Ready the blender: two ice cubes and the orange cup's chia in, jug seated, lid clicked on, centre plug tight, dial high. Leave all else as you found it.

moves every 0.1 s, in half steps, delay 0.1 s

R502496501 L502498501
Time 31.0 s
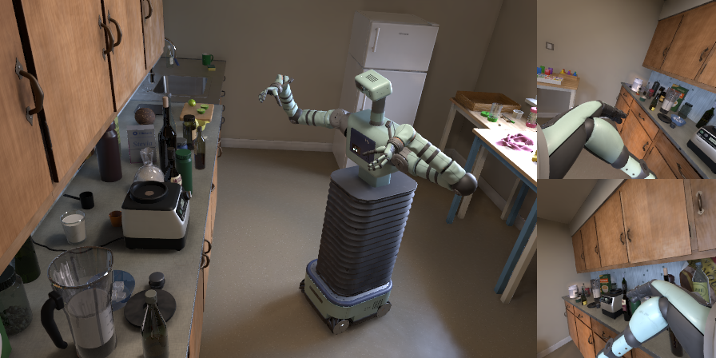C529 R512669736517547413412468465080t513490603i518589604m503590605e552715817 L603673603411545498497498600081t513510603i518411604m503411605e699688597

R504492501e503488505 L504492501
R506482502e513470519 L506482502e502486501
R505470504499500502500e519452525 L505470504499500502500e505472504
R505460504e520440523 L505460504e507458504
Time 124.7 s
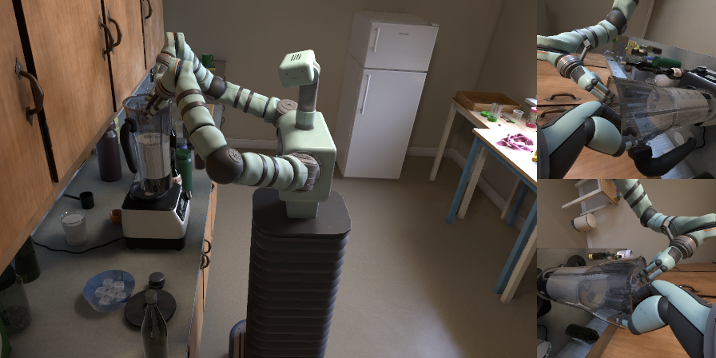C529 R409617576445582486524500403000t513536603i517547604m503547605e454627650 L417617542444582487523501403000t514466604i518457605m504455605e481618475

hold
hold
hold
hold
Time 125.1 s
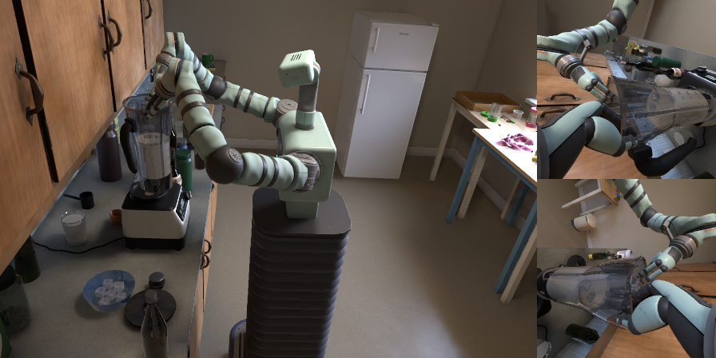C529 R409617576445582486524500403000t513536603i517547604m503547605e454627650 L417617542444582487523501403000t514466604i518457605m504455605e481618475

hold
hold
hold
hold
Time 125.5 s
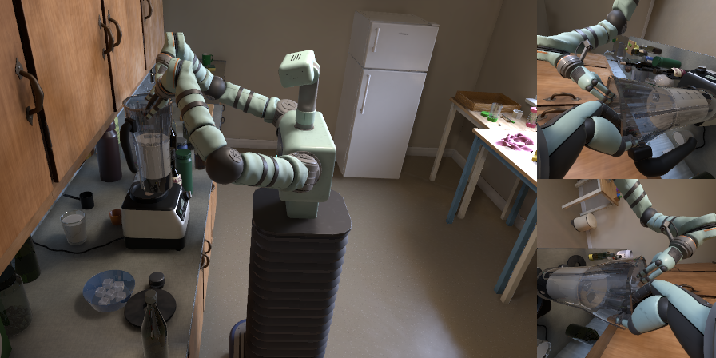C529 R409617576445582486524500403000t513536603i517547604m503547605e454627650 L417617542444582487523501403000t514466604i518457605m504455605e481618475

hold
hold
hold
hold
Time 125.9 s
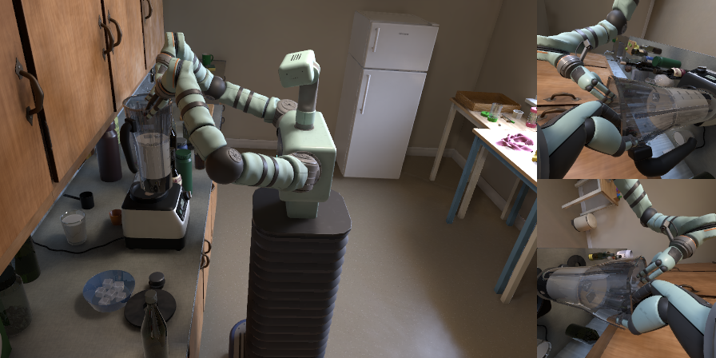C529 R409617576445582486524500403000t513536603i517547604m503547605e454627650 L417617542444582487523501403000t514466604i518457605m504455605e481618475

hold
hold
hold
hold
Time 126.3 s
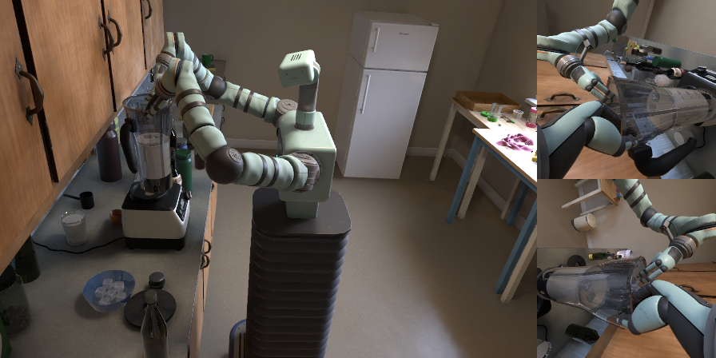C529 R409617576445582486524500403000t513536603i517547604m503547605e454627650 L417617542444582487523501403000t514466604i518457605m504455605e481618475

hold
hold
hold
hold
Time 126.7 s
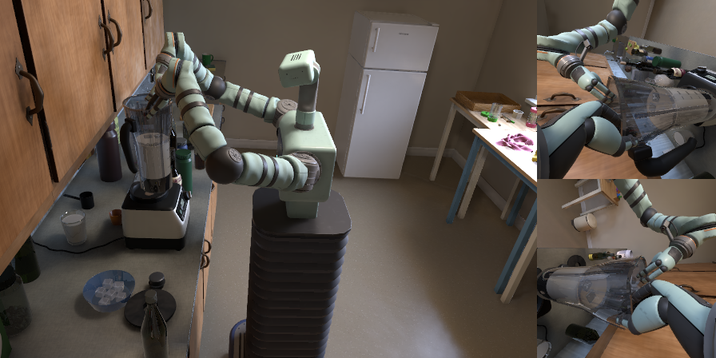C529 R409617576445582486524500403000t513536603i517547604m503547605e454627650 L417617542444582487523501403000t514466604i518457605m504455605e481618475

hold
hold
hold
hold
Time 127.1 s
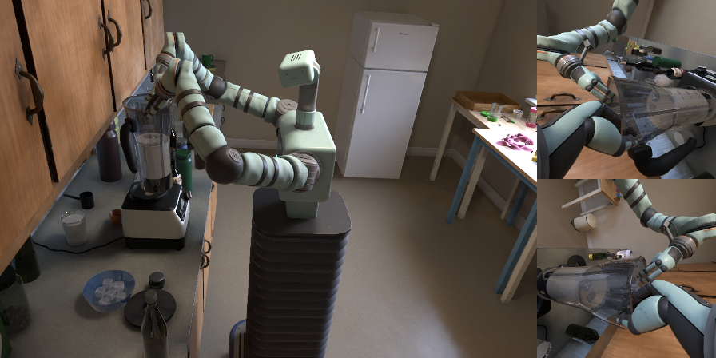C529 R409617576445582486524500403000t513536603i517547604m503547605e454627650 L417617542444582487523501403000t514466604i518457605m504455605e481618475

hold
hold
hold
hold
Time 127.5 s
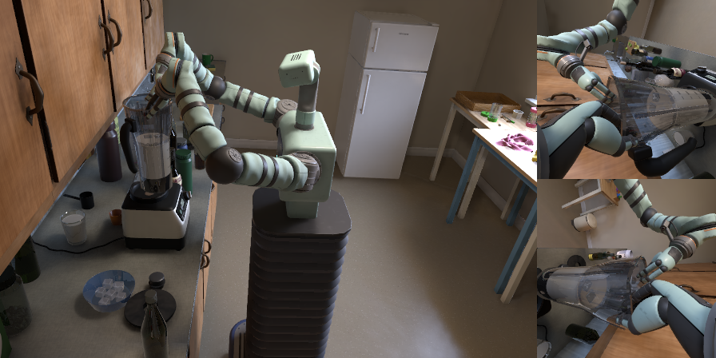C529 R409617576445582486524500403000t513536603i517547604m503547605e454627650 L417617542444582487523501403000t514466604i518457605m504455605e481618475

hold
hold
hold
hold
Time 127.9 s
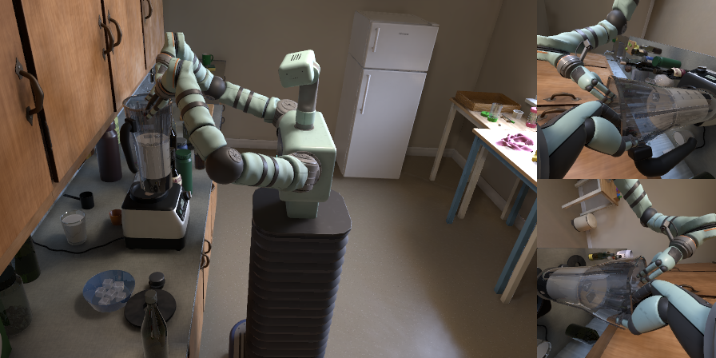C529 R409617576445582486524500403000t513536603i517547604m503547605e454627650 L417617542444582487523501403000t514466604i518457605m504455605e481618475

hold
hold
hold
hold
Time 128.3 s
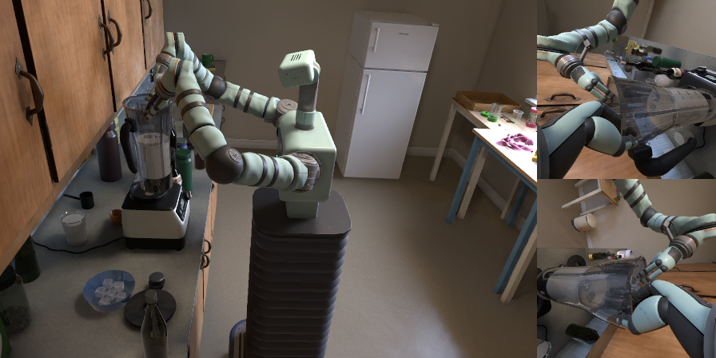C529 R409617576445582486524500403000t513536603i517547604m503547605e454627650 L417617542444582487523501403000t514466604i518457605m504455605e481618475

hold
R496502520 L498502518
R486512538 L487512536
R479518548 L477520547
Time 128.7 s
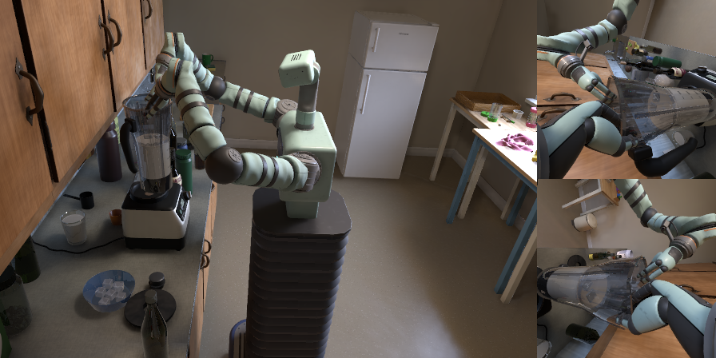C529 R407618578444582486524500403000t513536603i517547604m503547605e454630652 L416618544444582487523501403000t514466604i518457605m504455605e478619477

R475522553 L475520551
R475522553 L475520551
R479520548 L477522547
R482522543 L483524541
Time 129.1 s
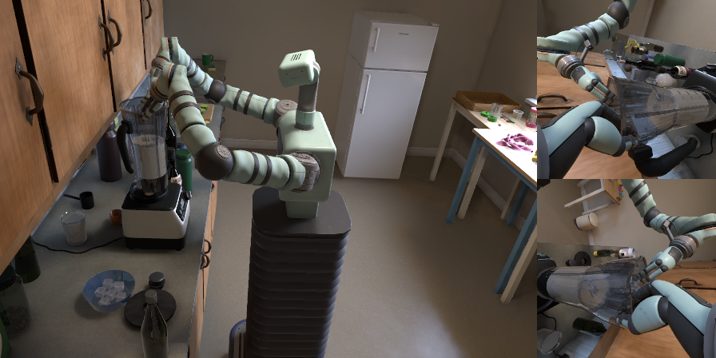C529 R400625589445582486524500403000t513536603i517547604m503547605e454635658 L408625555445582487523500403000t514466604i518457605m504455605e472621484

R487522536 L487524534
R495524522 L495522522
R501524509 L502522507
R506520502 L506520500
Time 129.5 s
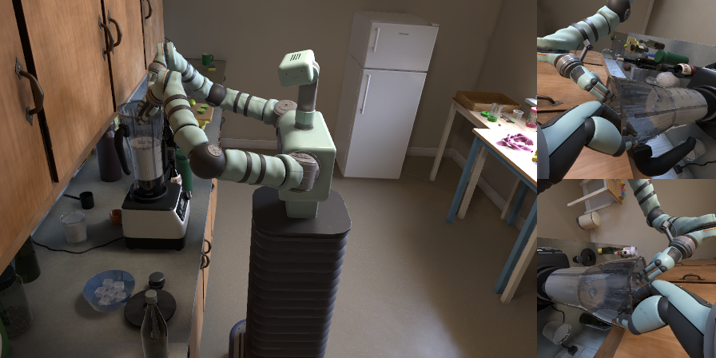C529 R396632595444582486524500403000t513536603i517547604m503547605e454641662 L405632561444582487523500403000t514466604i518457605m504455605e468624487

R507516498 L507518498
R509514499 L507512498
R508510501 L509508499
L508502501i497524486
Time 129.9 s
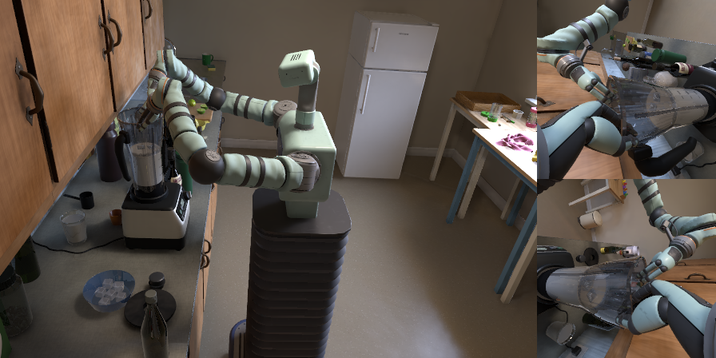C529 R397637595444582486524500403000t513536603i517547604m503547605e454644663 L404637561444582487523501403000t514466604i518457605m504455605e468627486

R506498502 L506498500500500500500
hold
hold
hold
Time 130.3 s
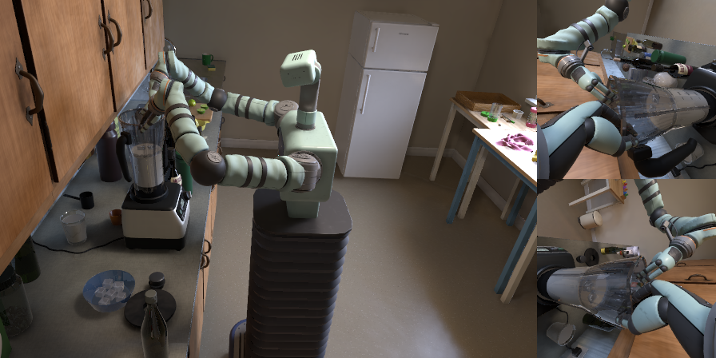C529 R397637595444582486524500403000t513536603i517547604m503547605e454644663 L405637561444582488523501403000t513466604i518457605m504455605e468627486

hold
hold
hold
hold
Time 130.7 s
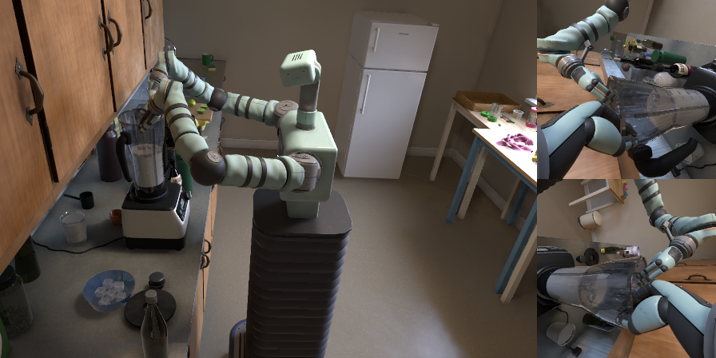C529 R397637595444582486524500403000t513536603i517547604m503547605e454644663 L405637561444582488523501403000t513466604i518457605m504455605e468627486

hold
hold
hold
hold
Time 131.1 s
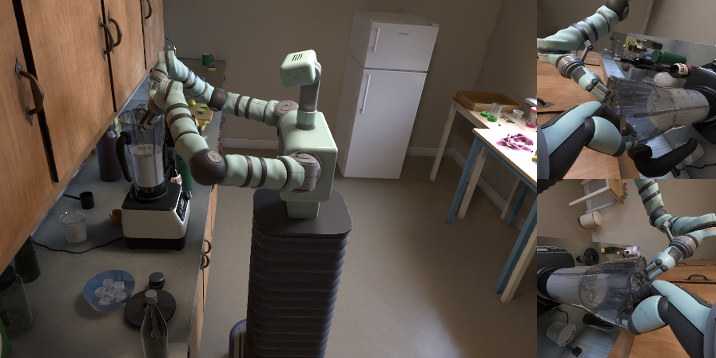C529 R397637595444582486524500403000t513536603i517547604m503547605e454644663 L405637561444582488523501403000t513466604i518457605m504455605e468627486

hold
hold
hold
hold
